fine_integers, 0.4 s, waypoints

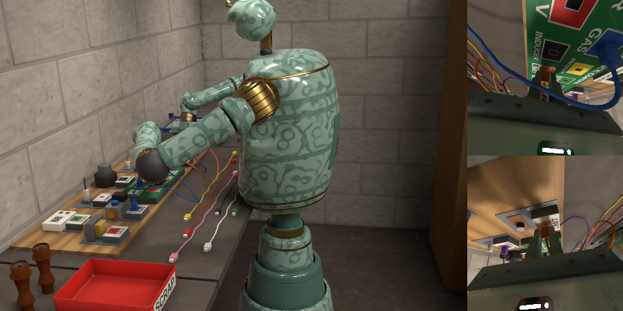R 424 -253 60, 2 58 -81, -100 2 -1, 15. L 428 -21 59, 1 -58 -81, 100 -1 2, 15. Base. Camera -165 1532 641, 20 -93 -31, -98 -20 -4
42435,-25340,6035,-18460,18790,5822,1476,42806,-2131,5903,18706,18448,-5794,1474,0,0,0

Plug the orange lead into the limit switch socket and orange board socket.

42371,-25218,4698,-18569,18941,5717,0,42841,-2160,4699,18834,18606,-5649,0,15,-10,2
